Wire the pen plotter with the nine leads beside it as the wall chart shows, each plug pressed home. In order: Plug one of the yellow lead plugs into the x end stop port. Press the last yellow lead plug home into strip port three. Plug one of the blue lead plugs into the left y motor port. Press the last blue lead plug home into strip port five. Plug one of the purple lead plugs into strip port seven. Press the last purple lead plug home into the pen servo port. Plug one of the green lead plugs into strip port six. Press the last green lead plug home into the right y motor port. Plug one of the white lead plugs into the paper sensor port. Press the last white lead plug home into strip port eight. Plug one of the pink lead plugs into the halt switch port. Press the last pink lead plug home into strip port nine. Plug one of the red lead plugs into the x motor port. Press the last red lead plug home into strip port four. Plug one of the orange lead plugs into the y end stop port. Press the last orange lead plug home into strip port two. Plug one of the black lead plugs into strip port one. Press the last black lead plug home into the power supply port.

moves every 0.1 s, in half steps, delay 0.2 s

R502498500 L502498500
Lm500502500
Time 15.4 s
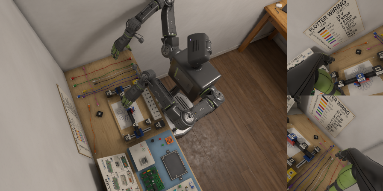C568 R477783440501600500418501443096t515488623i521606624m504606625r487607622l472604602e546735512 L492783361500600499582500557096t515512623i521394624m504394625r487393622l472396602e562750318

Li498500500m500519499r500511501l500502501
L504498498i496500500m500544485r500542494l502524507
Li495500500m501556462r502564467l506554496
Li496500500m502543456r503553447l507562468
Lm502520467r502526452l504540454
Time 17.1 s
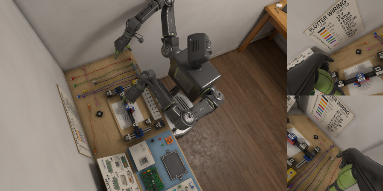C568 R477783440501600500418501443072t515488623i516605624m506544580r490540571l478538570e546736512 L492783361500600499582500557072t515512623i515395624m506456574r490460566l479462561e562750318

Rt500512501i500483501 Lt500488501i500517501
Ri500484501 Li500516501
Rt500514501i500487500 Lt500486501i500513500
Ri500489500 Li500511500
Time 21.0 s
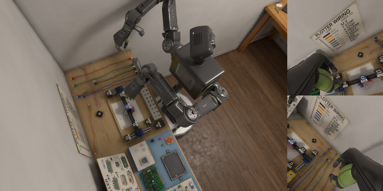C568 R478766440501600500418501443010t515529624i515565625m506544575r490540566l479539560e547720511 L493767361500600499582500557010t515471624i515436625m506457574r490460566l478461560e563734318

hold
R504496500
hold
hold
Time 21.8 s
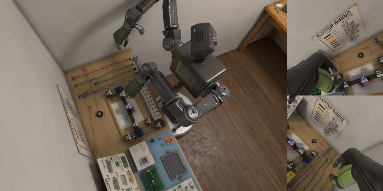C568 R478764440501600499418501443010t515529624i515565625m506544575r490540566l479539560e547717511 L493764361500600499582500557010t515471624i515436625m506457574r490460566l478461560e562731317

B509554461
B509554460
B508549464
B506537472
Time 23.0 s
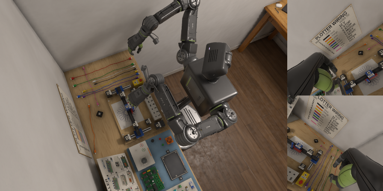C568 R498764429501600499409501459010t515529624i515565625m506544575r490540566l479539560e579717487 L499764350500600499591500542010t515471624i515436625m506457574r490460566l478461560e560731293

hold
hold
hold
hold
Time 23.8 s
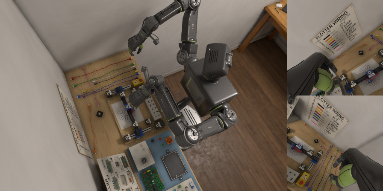C568 R498764428501600499409501459010t515529624i515565625m506544575r490540566l479539560e579717486 L499765348500600500591500541010t515471624i515436625m506457574r490460566l478461560e560731292

L508516485506528490500e498540469
L509518479506534492500e502546462
L511520472509538493500e508552454
L511524466509540495500e511560451
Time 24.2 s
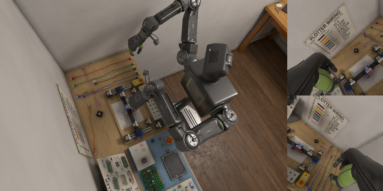C568 R498764428501600499409501459010t515529624i515565625m506544575r490540566l479539560e579717486 L500768346506600502596494527010t515471624i515436625m506457574r490460566l478461560e560737287

L513526459510544497500e517570448
L514530453509548502500e524574445
L513532444508548506500e532578445
L514534438506548513500e543580444
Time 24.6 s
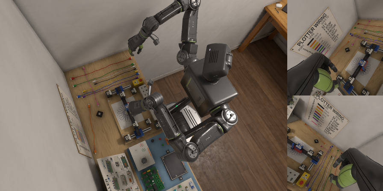C568 R498764428501600499409501459010t515529624i515565625m506544575r490540566l479539560e580717486 L502773339511599506599489497010t515471624i515436625m506457574r490460566l478461560e563750276

L516534431503546518500e550580449
L518536424500544523500e561582450
L519540420497542526500e568578454
L522540417492538529500e576570458
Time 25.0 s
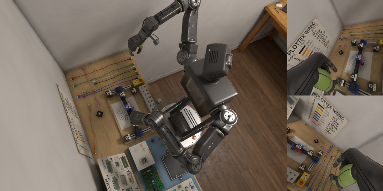C568 R498764428501600499409501459010t515529624i515565625m506544575r490540566l479539560e580717486 L504780326505600507593498462010t515471624i515436625m506457574r490460566l478461560e571766264

L524540416488534532500e581564463
L527536418484530533500e579556472
L529534419478528533500e582546475
L532532422476526532500e581536479
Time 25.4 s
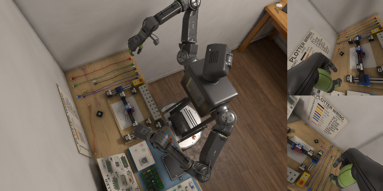C568 R498764428501600499409501459010t515529624i515565625m506544575r490540566l479539560e580717486 L507789309485599503577514438010t515471624i515436625m506457574r490460566l478461560e587782255

L533528426473522528500e577528485
L533522433470520527500e573518488
L531518441470518525500e570508489
L529514448472516520500e560504492
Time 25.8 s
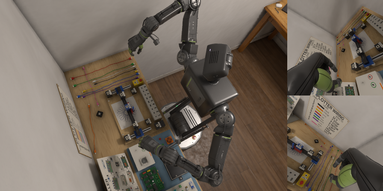C568 R499764428501600499409501459010t515529624i515565625m506544575r490540566l479539560e579717486 L513796291462592492560517422010t515471624i515436625m506457574r490460566l478461560e605790251

L527510455473514516500e550502494
L523506464475512515500e543498496
L520504474480510512500e535498499
L513502480486508508500e525498499
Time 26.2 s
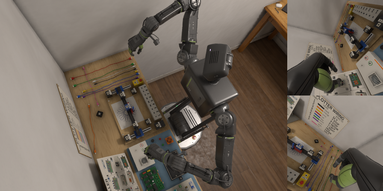C568 R499764427501600500409501459010t515529624i515565625m506544575r490540566l479539560e579717486 L518799279446582479548508412010t515471624i515436625m506457574r490460566l478461560e618791249

L509500487489506505500e515498500
L505500495
L504498499498500501500
L502498499
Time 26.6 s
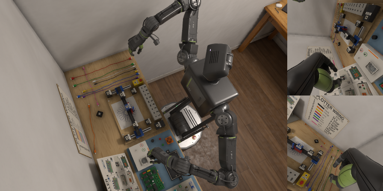C568 R499764427501600500409501459010t515529624i515565625m506544575r490540566l479539560e579717486 L521800274439575473541501409010t515471624i515436625m506457574r490460566l478461560e624791249

hold
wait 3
L501500502
hold
hold
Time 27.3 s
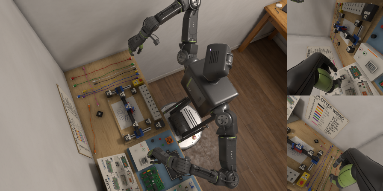C568 R499764427501600500409501459010t515529624i515565625m506544575r490540566l479539560e579717486 L521800274439575472541500409010t515471624i515436625m506457574r490460566l478461560e625791249

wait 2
R499498502498502501500
R490498509496506501500e494512508
R482498517492512500500e488522516
R472500526487516499500e485530521
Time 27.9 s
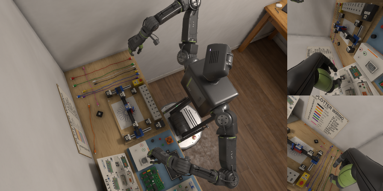C568 R498764428501600499409500460010t515529624i515565625m506544575r490540566l479539560e579717486 L521800274439575472541500409010t515471624i515436625m506457574r490460566l478461560e625791249

R462504534484522500500e480536524
R454508538481528499500e473548528 L501498502
R445514542479532498500e466554528
R438522546476536496500e460562528
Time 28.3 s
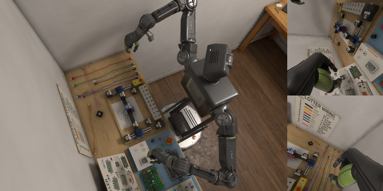C568 R491764433500599488404497473010t515529624i515565625m506544575r490540566l479539560e576723491 L521800274439575472541500409010t515471624i515436625m506457574r490460566l478461560e625791249

R432532548474538495500e455568525
R426544546473542493500e448574521
R420556539475544491500e437578513
R415568532474546489500e431582505
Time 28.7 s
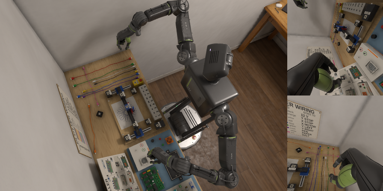C568 R477770442498595470400498500010t515529624i515565625m506544575r490540566l479539560e568736497 L521800274439575472541500409010t515471624i515436625m506457574r490460566l478461560e624791249

R413578522476548488500e426584496
R413586510480548487500e419584485
R413590495484548488500
R415592480487546489500
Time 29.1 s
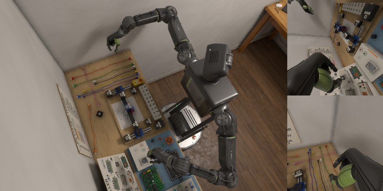C568 R458786448494589454406511533010t515529624i515565625m506544575r490540566l479539560e553754498 L521800275439575472541500409010t515471624i515436625m506457574r490460566l478461560e624791249

R418588467491544490500e414566451
R423580453494542493500e417554442
R428566441499540498500e421548433
R434558435502538501500e423538426
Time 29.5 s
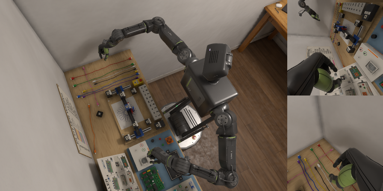C568 R439805442486585449423523560010t515529624i515565625m506544575r490540566l479539560e535770490 L521800275439575472541500409010t515471624i515436625m506457574r490460566l478461560e624791249

R439544432504536507500e428530420
R443528429508532512500e436522418
R448516427508528514500e444514418
R456502431507524517500e448508419
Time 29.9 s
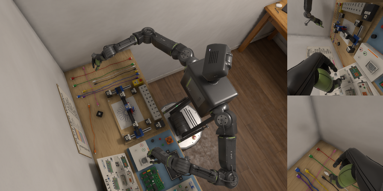C568 R424817429471585456441520578010t515529624i515565625m506544575r490540566l479539560e519778475 L521800274439575472541500409010t515471624i515436625m506457574r490460566l478461560e625791249

R463492436507520519500e461506428
R471484440507518519500e466502431
R477480446505514519500e473496441
R482480457505512517500e480492452
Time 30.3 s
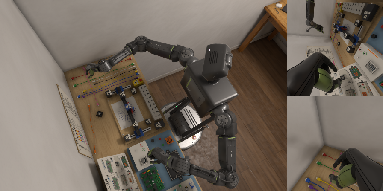C568 R414818415455583467453509588010t515529624i515565625m506544575r490540566l479539560e509780459 L521800274439575472541500409010t515471624i515436625m506457574r490460566l478461560e625791249

R486480466504508515500
R491482475503506512500
R496490487
hold
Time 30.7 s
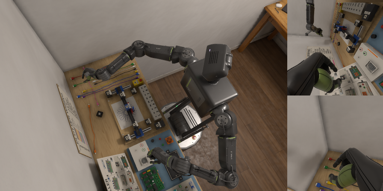C568 R409813406443578474460501591010t515529624i515565625m506544575r490540566l479539560e504779448 L521800274439575472541500409010t515471624i515436625m506457574r490460566l478461560e625791249

R502498501499500502500
R502498501
R502498501500500500500
R502500501t500499500i500501500
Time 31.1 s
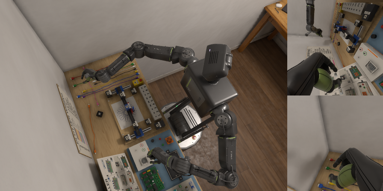C568 R409813405441576475461500592010t515529624i515565625m506544575r490540566l479539560e504779446 L521800274439575472541500409010t515471624i515436625m506457574r490460566l478461560e625791249

R502516501t501505499i501496499m500500499l500500499
R502536501t500500501i500500501m500500499
R502556501t501507499i501494499r500501499
R501568502t502515496i502486496m500500497r500500497l500500497
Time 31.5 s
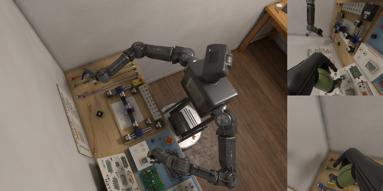C568 R409815405441577475461500592008t515530624i516563625m506544574r490540566l479539560e504779446 L521800274439575472541500409010t515471624i515436625m506457574r490460566l478461560e625791249

R501582502t500498500i499501500m500500501r500500501l500500501e501530483
R502588499r500500501e503530481
R502582501i498510503m500500502l500500502
R502572501
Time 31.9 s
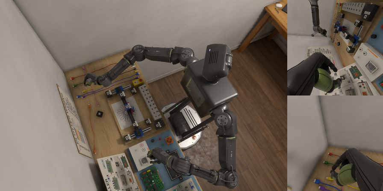C568 R408832405441577475461500592000t516537623i516557624m506544573r490540565l478539559e505785444 L521800274439575472541500409010t515471624i515436625m506457574r490460566l478461560e625791249

R503558503
R502546501l501500500
R502524501
hold
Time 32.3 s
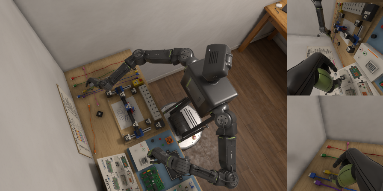C568 R408847405441577475461500592010t515529624i515564626m506544574r490540566l478539560e506792440 L521800274439575472541500409010t515471624i515436625m506457574r490460566l478461560e625791249

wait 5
R501498502
hold
hold
R496500501
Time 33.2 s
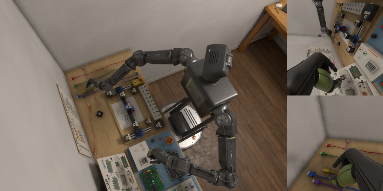C568 R408849405441577475461500592010t515529624i515564626m506544574r490540566l479539560e506794439 L521800274439575472541500409010t515471624i515436625m506457574r490460566l478461560e625791249

R489506499500498500500
R482510497
R481514497500498500500
R482516497
R485518498501498502500
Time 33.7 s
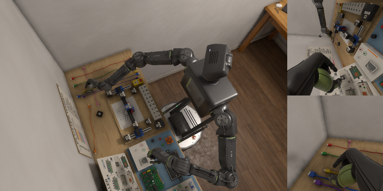C568 R406851405441577474460500592010t515529624i515564626m506544574r490540566l479539560e506794436 L521800274439575472541500409010t515471624i515436625m506457574r490460566l478461560e625791249

R491516498
R496512499
R500506500
hold
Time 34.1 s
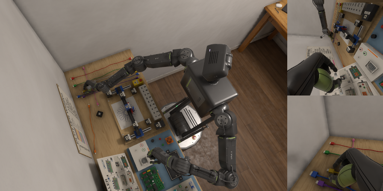C568 R402855404441577474459500591010t515529624i515564626m506544574r490540566l479539560e505796429 L521800274439575472541500409010t515471624i515436625m506457574r490460566l478461560e625791249

hold
hold
hold
hold
R501500502500498500500
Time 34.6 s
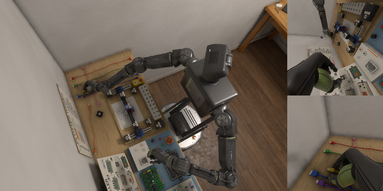C568 R402856404441576474459500591010t515529624i515564626m506544574r490540566l479539560e505796427 L521800274439575472541500409010t515471624i515436625m506457574r490460566l478461560e625791249

R501502502
R501504502
R501506502498500499500t500505500i501494500
hold
Ri501493500
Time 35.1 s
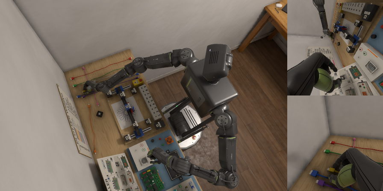C568 R402856404441576473458500591010t515529624i515564626m506544574r490540566l479539560e506796427 L521800274439575472541500409010t515471624i515436625m506457574r490460566l478461560e625791249

R501504504502500499500t499505500i501494500
Rt499505500i501494500
Rt499503500i501494500
Rt499508498i501492497m500500499l500500499
